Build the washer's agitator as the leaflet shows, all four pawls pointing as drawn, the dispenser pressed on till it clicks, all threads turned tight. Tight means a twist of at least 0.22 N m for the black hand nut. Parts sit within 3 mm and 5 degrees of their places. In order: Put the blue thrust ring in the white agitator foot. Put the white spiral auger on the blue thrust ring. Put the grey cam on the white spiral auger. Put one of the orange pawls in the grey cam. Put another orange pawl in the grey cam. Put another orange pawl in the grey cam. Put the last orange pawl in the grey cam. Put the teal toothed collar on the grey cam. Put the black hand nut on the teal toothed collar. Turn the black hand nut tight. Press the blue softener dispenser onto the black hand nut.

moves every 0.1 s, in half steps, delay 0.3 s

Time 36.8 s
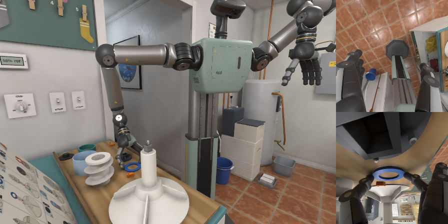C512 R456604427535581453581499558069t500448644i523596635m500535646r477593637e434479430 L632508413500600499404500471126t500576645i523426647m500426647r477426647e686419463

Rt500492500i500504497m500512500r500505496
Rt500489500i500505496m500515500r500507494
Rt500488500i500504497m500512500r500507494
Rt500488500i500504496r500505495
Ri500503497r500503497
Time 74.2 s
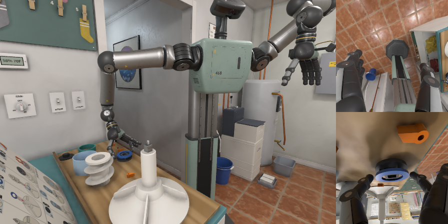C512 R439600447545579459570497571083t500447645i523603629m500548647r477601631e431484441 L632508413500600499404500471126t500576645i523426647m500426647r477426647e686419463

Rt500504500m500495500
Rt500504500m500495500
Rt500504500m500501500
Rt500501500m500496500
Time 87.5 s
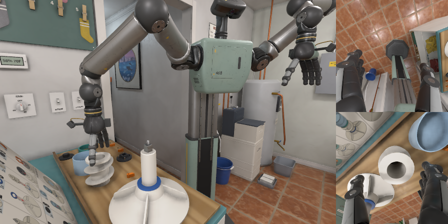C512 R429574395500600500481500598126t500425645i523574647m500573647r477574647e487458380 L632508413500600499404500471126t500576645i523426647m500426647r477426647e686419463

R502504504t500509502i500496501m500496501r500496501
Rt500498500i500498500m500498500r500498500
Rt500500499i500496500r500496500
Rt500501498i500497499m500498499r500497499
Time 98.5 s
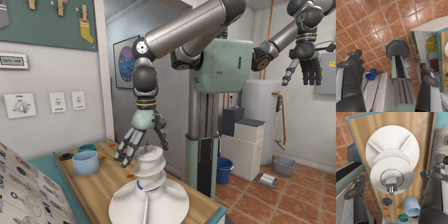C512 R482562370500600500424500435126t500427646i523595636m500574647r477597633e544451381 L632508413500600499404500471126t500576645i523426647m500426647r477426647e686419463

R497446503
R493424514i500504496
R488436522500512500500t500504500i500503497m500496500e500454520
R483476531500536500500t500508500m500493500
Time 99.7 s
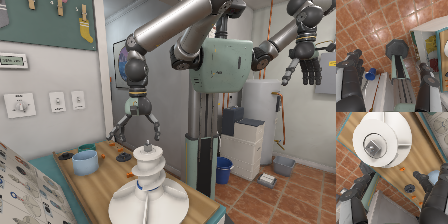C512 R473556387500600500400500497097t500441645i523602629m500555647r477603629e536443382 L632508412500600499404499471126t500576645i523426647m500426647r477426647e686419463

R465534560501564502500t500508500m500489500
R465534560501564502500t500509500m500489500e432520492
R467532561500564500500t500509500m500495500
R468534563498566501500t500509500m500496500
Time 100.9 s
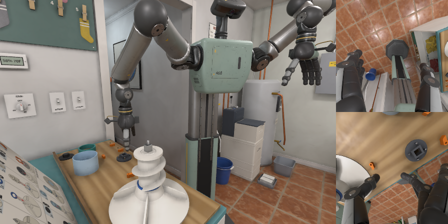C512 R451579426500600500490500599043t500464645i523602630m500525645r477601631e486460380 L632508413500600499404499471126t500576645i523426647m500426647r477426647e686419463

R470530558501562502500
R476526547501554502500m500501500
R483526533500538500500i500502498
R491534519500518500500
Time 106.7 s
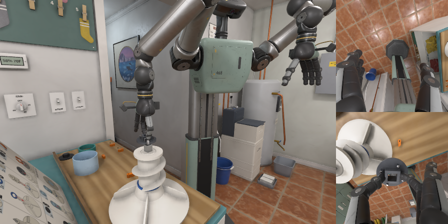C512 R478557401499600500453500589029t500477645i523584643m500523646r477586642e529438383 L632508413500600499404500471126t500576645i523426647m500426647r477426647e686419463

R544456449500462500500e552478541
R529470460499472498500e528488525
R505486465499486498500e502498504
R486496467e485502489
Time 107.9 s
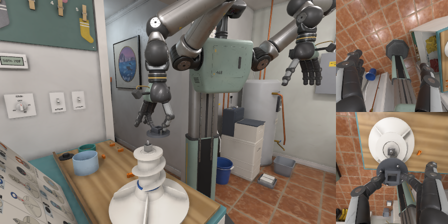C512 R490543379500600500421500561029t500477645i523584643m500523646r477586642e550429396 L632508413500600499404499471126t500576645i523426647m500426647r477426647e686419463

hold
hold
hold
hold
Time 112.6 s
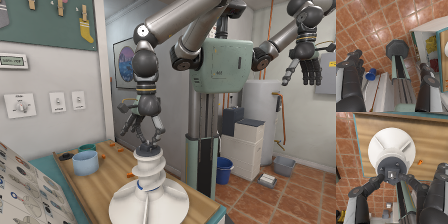C512 R482550370500600500420500560024t500475644i523599633m500517644r477598633e541436387 L632508412500600499404500471126t500576645i523426647m500426647r477426647e686419463

R454498576504550498500m500512504e454484498
R455510578506554498500
R463516561507558497500i500504497r500506495
R470520552508560499500t500499501
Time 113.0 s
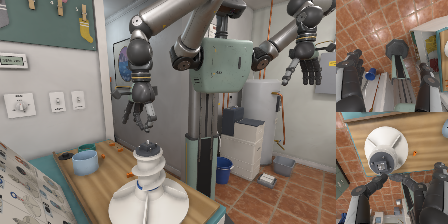C512 R478543379502600501437500578017t500480643i523597634m500515644r477596635e538429390 L632508413500600499404499471126t500576645i523426647m500426647r477426647e686419463

R470526554508562499500
R468530559508566499500r500501499
R464532563509566501500
R461534566510564502500i500502498e428518489
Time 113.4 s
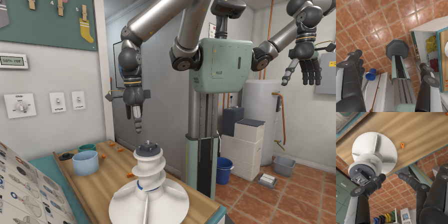C512 R470547392505600505476496597028t500476645i523602630m500522646r477602630e527428388 L632508413500600499404500471126t500576645i523426647m500426647r477426647e686419463

R461536568512564502500e423520493
R463536567512564502500r500502498
R463536567512564502500
R463534567512564504500
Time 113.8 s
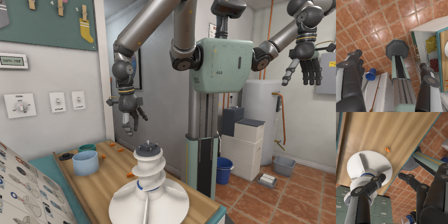C512 R463555406509599509526489596028t500476645i523601631m500522646r477601631e511432385 L632508413500600499404499471126t500576645i523426647m500426647r477426647e686419463

R461534568513564505500
R462536570513564505500
R462536570513564505500
R462536570515564505500
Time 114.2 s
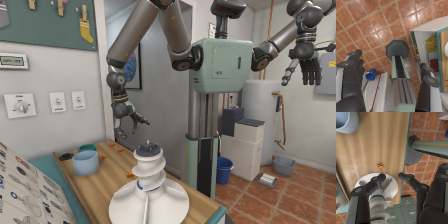C512 R455563420513598513568482571028t500476645i523601631m500522646r477601631e494438385 L632508413500600499404499471126t500576645i523426647m500426647r477426647e686419463

R463534567516564506500
R463534567516562508500
R463534567516562508500
R465536567516564508500
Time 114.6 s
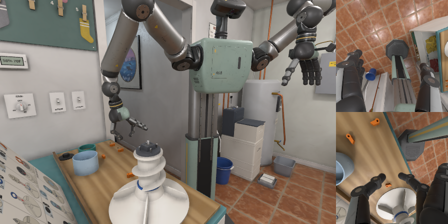C512 R446571435517597516593479529028t500476645i523601631m500522646r477601631e476446389 L632508413500600499404499471126t500576645i523426647m500426647r477426647e686419463

R465536567516562508500
R464534569517562510500
R462534570520562511500
R465532562519558509500
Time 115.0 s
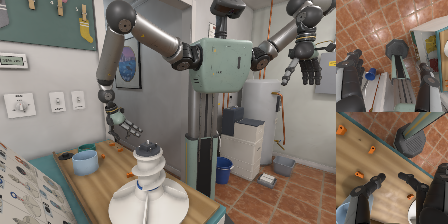C512 R438579449520596520597484480028t500476645i523601631m500522646r477601631e461453397 L632508413500600499404499471126t500576645i523426647m500426647r477426647e686419463

R474528552516552508500
R481528538512538508500
R490534522
R498530510
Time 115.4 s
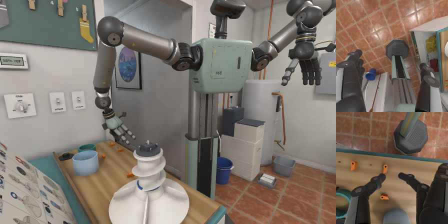C512 R431587463524594523578495438028t500476645i523601631m500522646r477601631e448461407 L632508413500600499404500471126t500576645i523426647m500426647r477426647e686419463

hold
hold
hold
hold
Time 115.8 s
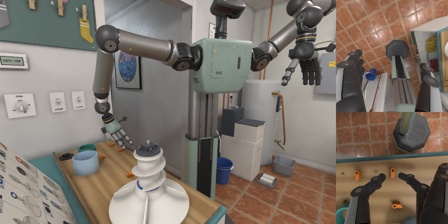C512 R429594467525594524570500429028t500476645i523601631m500522646r477601631e443466414 L632508413500600499404500471126t500576645i523426647m500426647r477426647e686419463

hold
hold
R501512502500502500500t500501500i500502498r500502498
R501524502500504500500t500504499i500501499m500495499r500501499
R502528504t500502500i500502498m500500501r500502498
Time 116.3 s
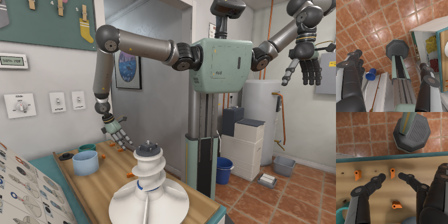C512 R429593467525594524571500429028t500476645i523601631m500522646r477601631e443466414 L632508413500600499404500471126t500576645i523426647m500426647r477426647e686419463

R503528503498504501500t500503499i500502498m500498499r500502498
R502526504t500507498i500500499m500491497r500500499
R503522501t500499500i500503497m500499500r500503497
R503512501t500498501i500503498r500503498
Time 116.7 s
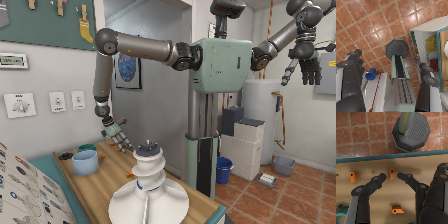C512 R429599467525594524569500428024t500479645i523600631m500520646r477600631e441468416 L632508413500600499404500471126t500576645i523426647m500426647r477426647e686419463

Ri500503498m500504502r500503498
Ri500503497r500503497
Rt500501500m500499500
Rt500505500m500496500
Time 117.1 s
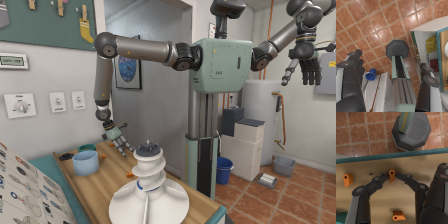C512 R429603466525594523568499427021t500480645i523600631m500518646r477600631e439471419 L632508413500600499404500471126t500576645i523426647m500426647r477426647e686419463

Rm500495500
Rt500505500m500496500
Rt500505500m500495500
Rt500505500m500495500
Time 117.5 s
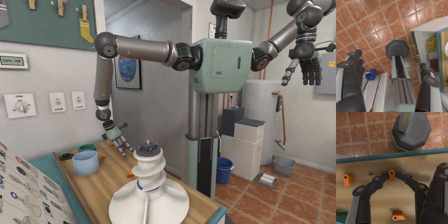C512 R429603466525594523569499427018t500481645i523600632m500517646r477599632e439470419 L632508413500600499404500471126t500576645i523426647m500426647r477426647e686419463

Rt500505500m500495500
Rt500502499m500496498
Rt500506497i500501499m500489495r500501499
Rt500511494i500497502m500483491r500497502
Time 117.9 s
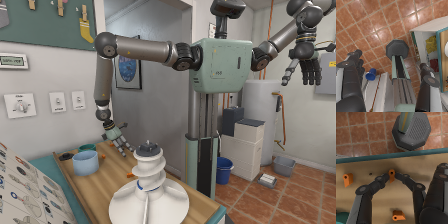C512 R429603466525594523569499427009t500486645i523599632m500513647r477599632e439470419 L632508413500600499404500471126t500576645i523426647m500426647r477426647e686419463

Rt500512494i500495504m500482491r500495504
Rt500512495i500494504m500482492r500495504
Ri500496503r500496502
Rr500497502
hold
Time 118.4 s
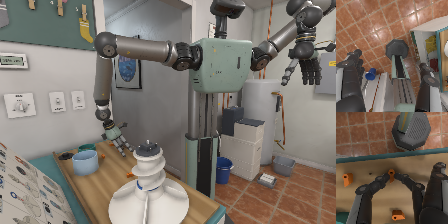C512 R429603466525594523569499427006t500487644i523594636m500511646r477594636e439470419 L632508413500600499404500471126t500576645i523426647m500426647r477426647e686419463

Ri500500499r500495503
hold
hold
Ri500502499r500497502
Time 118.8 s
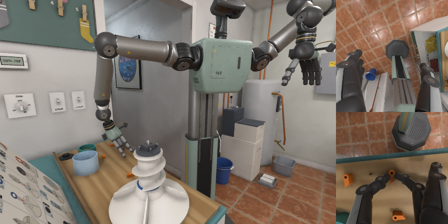C512 R429603466525594523569499427006t500487644i523590640m500511646r477590639e439470419 L632508413500600499404500471126t500576645i523426647m500426647r477426647e686419463

hold
hold
hold
R503480503r500501499
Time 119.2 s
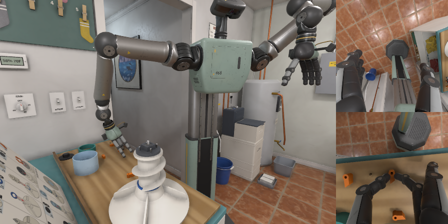C512 R429603466525594523569499427006t500487644i523586642m500511646r477585643e439470419 L632508413500600499404500471126t500576645i523426647m500426647r477426647e686419463

R504462500
R509454485
R515452470500498500500r500498501
R525448451
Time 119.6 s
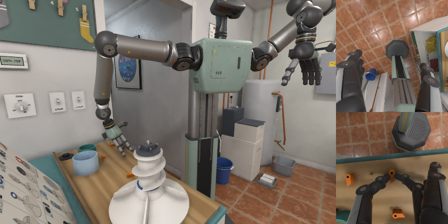C512 R429600466525594523569499427006t500487644i523588641m500511646r477584643e440470418 L632508413500600499404500471126t500576645i523426647m500426647r477426647e686419463

R531442435502498499500
R534438425502498499500
R537438422500496500500
R537438424
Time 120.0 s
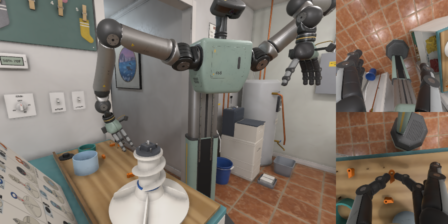C512 R433589458524594523569500428006t500487644i523588640m500511646r477583643e446462410 L632508413500600499404500471126t500576645i523426647m500426647r477426647e686419463

R537438424499498498500e565434473
R535438424499498498500
R535436423
R535438423500498500500
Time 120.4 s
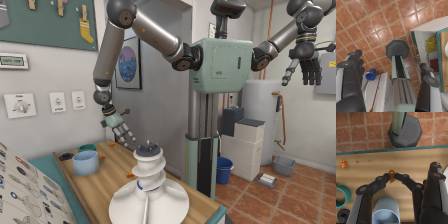C512 R440576440523594524571501429006t500487644i523588640m500511646r477582644e461448399 L632508412500600499404500471126t500576645i523426647m500426647r477426647e686419463

R536436420500496500500
R537436422
R538438421499496498500
R539444418
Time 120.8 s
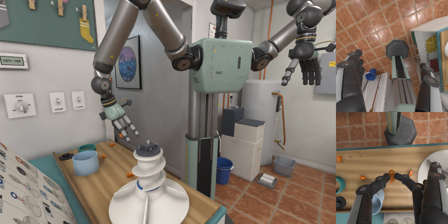C512 R448563423523594524572500431006t500488644i523588640m500511646r477582644e476435395 L632508413500600499404500471126t500576645i523426647m500426647r477426647e686419463

R539452418500498500500
R541462411500498500500
R542470409500498500500
R543482406499498498500
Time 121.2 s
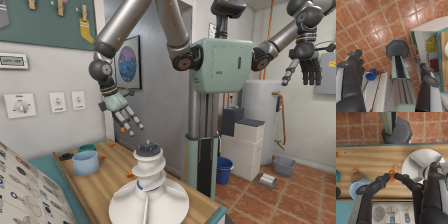C512 R456550405523594525574500433006t500488644i523588640m500511646r477582644e490424396 L632508413500600499404500471126t500576645i523426647m500426647r477426647e686419463

R543490406499498498500
R542496409500498500500
R540498414498498501500
R536500431497498499500
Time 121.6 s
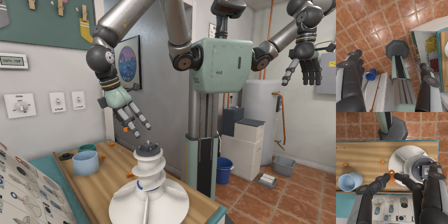C512 R464545384523594526575500434006t500488644i523588640m500511646r477582644e497420396 L632508413500600499404500471126t500576645i523426647m500426647r477426647e686419463

R528504453
R520514481
R514522503
R508516510
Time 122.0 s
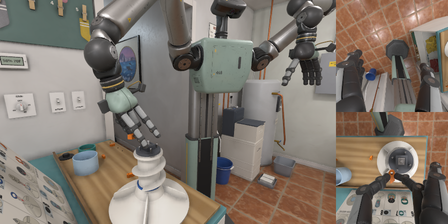C512 R472545366522594526576500435006t500488644i523588640m500511646r477582644e498423394 L632508412500600499404500471126t500576645i523426647m500426647r477426647e686419463

hold
hold
hold
hold
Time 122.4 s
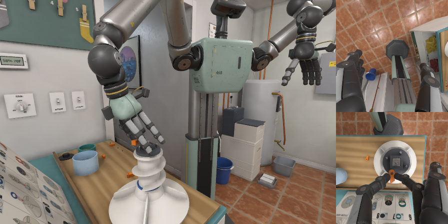C512 R474549366522594526576500435006t500488644i523588640m500511646r477582644e498425392 L632508413500600499404500471126t500576645i523426647m500426647r477426647e686419463

R503504501
R502508499500502500500
R501506502
hold
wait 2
